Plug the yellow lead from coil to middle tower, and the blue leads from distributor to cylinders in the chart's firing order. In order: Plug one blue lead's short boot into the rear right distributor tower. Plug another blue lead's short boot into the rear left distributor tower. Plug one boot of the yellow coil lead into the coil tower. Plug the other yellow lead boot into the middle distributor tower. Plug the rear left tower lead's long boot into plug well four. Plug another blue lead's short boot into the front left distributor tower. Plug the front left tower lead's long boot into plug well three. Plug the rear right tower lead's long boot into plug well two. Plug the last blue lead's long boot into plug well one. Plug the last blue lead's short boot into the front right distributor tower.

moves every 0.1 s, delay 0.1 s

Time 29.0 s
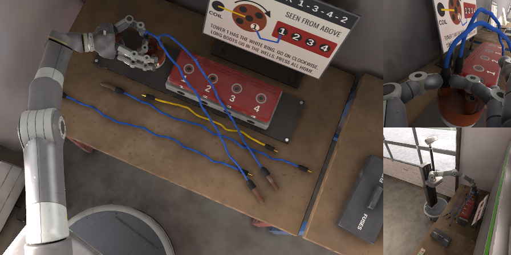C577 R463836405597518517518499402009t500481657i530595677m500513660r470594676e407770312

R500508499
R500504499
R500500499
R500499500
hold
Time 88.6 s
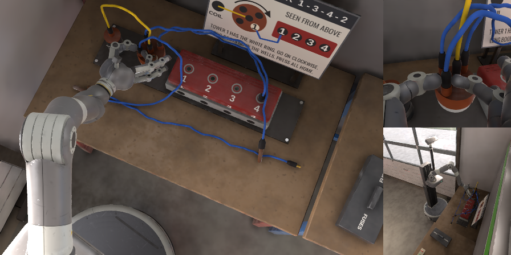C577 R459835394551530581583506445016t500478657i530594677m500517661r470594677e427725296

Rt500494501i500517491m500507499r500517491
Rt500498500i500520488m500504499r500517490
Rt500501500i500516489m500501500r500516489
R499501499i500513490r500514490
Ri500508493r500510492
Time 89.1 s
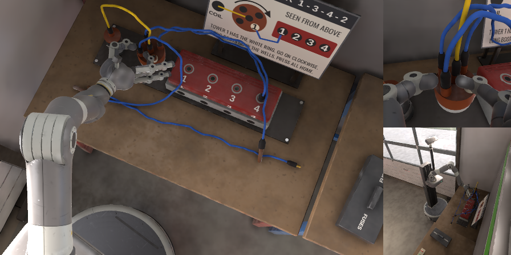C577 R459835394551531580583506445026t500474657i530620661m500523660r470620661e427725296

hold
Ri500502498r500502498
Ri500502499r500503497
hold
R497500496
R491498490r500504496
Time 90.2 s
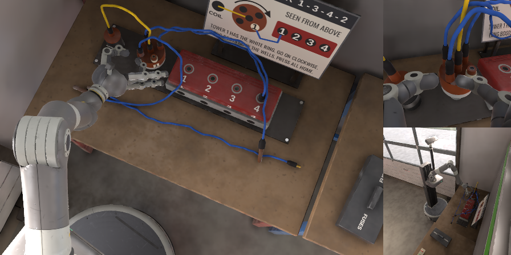C577 R453834388549534580583511445026t500474658i530625657m500523660r470622659e425720293

R486504493494505523500r500504496
R482505493492506525500
R481506492491506526500
R481506493491506527500
R481507493491507527500
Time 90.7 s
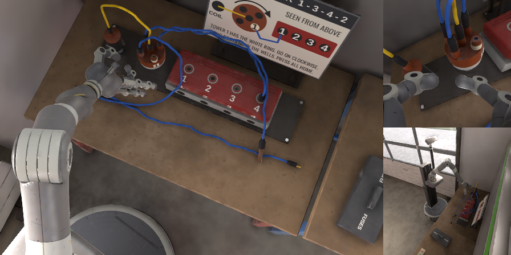C577 R444837383536562570566536435026t500474658i530625657m500523660r470621660e430710284

R481507492492508526500
R480507492494508526500
R478508491495509527500
R476510490495511526500
R475510490495511522500e482500502
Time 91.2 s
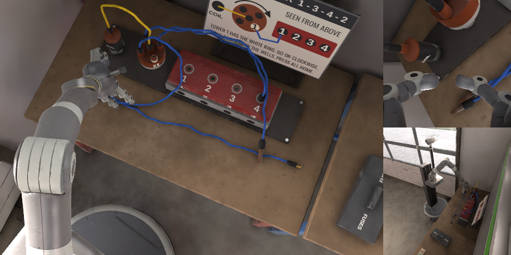C577 R430842378506583555527552419026t500475658i530625657m500523660r470621660e432706279

R477509492496510517500e472500505
R481509493496509513500
R481509493495508510500
R481509494493508509500
R479510496492508508500
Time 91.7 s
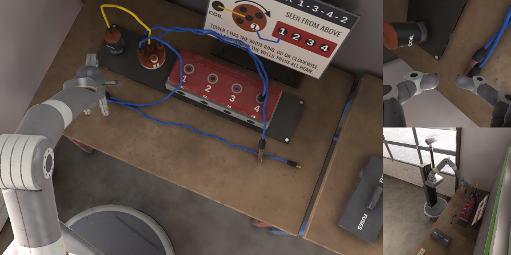C577 R419846373492587549499549413026t500475658i530625657m500523660r470621660e419707281

R476512497489509509500
R475514499485509510500
R474515500482510512500
R475515501482510514500
R482514501484509513500
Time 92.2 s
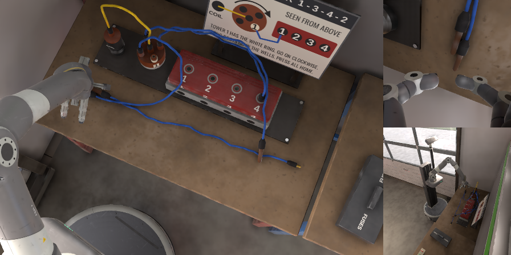C577 R405853371482594528475523406026t500475658i530625657m500523660r470621660e398716287

R488513501487508511500
R492513501491505507500
R497512500495502504500
R499507500
R500502500
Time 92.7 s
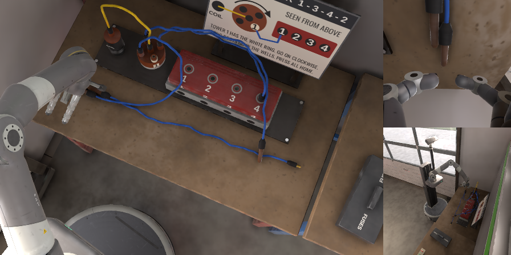C577 R399861371469595509462497408026t500475658i530625657m500523660r470621660e397728295

hold
R500500500
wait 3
R501499501
hold
hold
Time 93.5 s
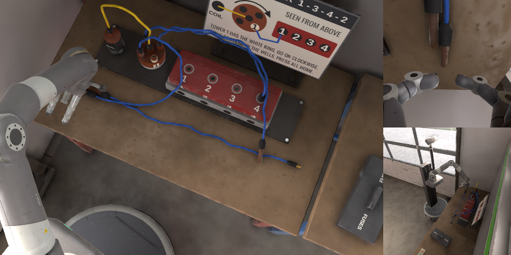C577 R399861371469595509462497408026t500475658i530625657m500523660r470621660e398729296

hold
R500509500500501500500t500495500m500505500
R500518500
R500523500500501500500
R499523499
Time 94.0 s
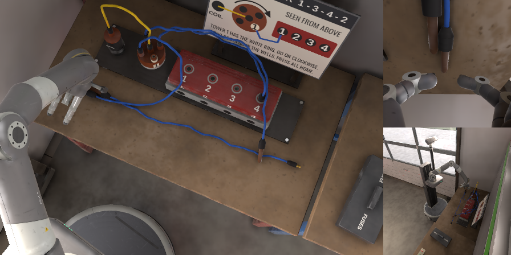C577 R399868371469595509461496408034t500470658i530625657m500528660r470621660e398733298

R497518494
R494512488
R492505484501501500500
R490500480
R490499478
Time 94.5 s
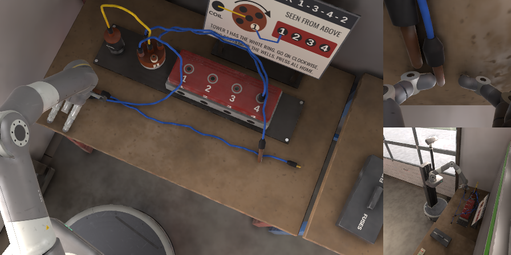C577 R395874364469594511460497408035t500470657i530625657m500528660r470621660e397732298

R490500478
R492500479
R494500481
R501500489
R508500498
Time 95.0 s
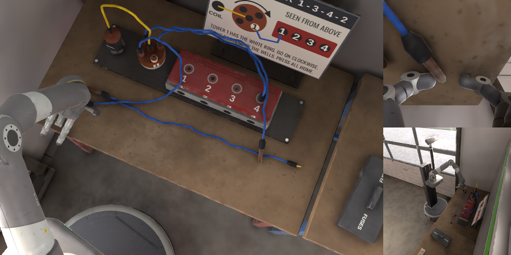C577 R392874354469594511460497408035t500470657i530625657m500528660r470621660e396727294

R508500501
hold
hold
hold
R502500501499496501500
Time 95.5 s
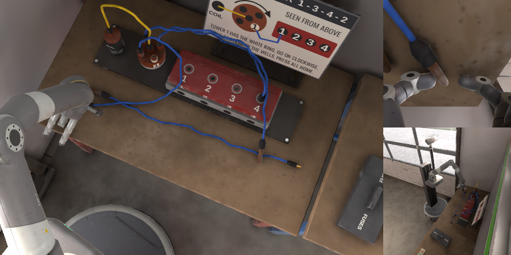C577 R394874355469595510460497408035t500470657i530625657m500528660r470621660e397727295

R505500501499492501500
R507500502499489500500
R507500502499486500500
R508500503499484501500
R510500503498484501500
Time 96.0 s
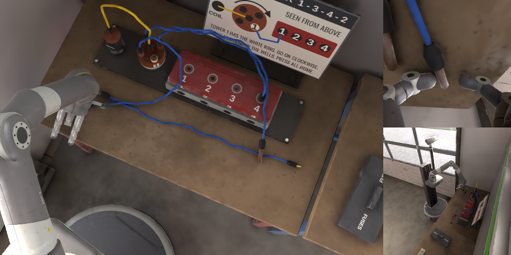C577 R398874356467594501482495402035t500470657i530625657m500528660r470621660e401730298

R509500503498485500500
R509500502499487500500
R512500501499491501500
R516501501500496501500
R518501500500498500500
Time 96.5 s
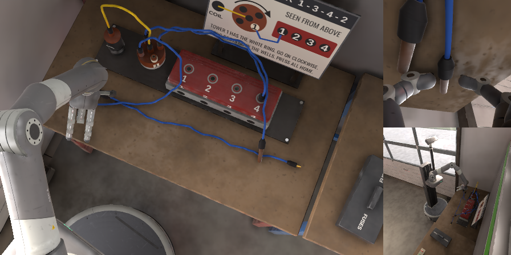C577 R403874357467594492502493400035t500470657i530625657m500528660r470621660e405734301

R516501499
R512503500
R508505500
hold
Rt500499502
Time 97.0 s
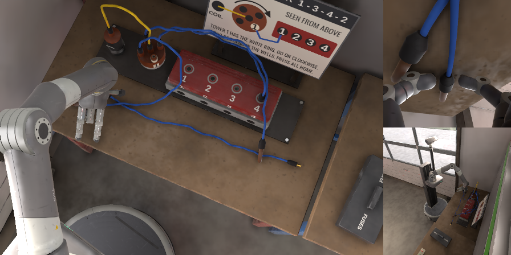C577 R410875357467594492504493400034t500471656i530625657m500528660r470621660e409735302

hold
hold
R501503499499501500500t500504502m500496500r500503497
Rt500504501m500495500
Rm500495500
Rt500503501m500495500
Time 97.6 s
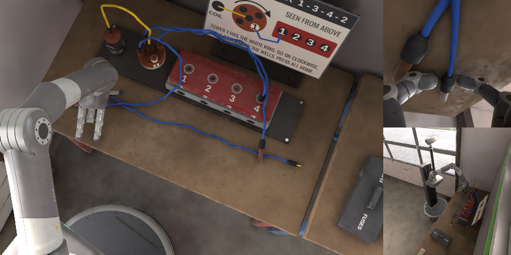C577 R410874357467594493503494400028t500473657i530625657m500525660r470621661e409735302

Rm500495500
Rt500502501m500495500
Rt500503501m500495500
Rt500500501m500500499
Rt500505498i500498502m500490495r500502498
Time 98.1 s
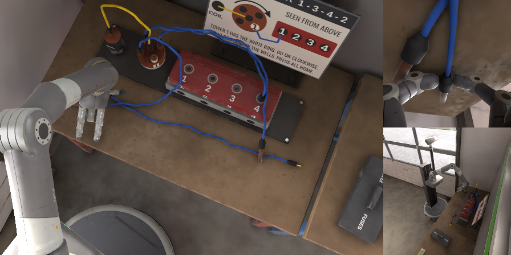C577 R410874357467594493503494400021t500475657i530625657m500519661r470620661e409735302

R500504498t500511494i500494505m500480488r500499501
Rt500516492i500492506m500474484r500495504
Ri500492506r500493505
Rt500516493i500492506m500476486r500493505
Ri500492506m500477487r500492505
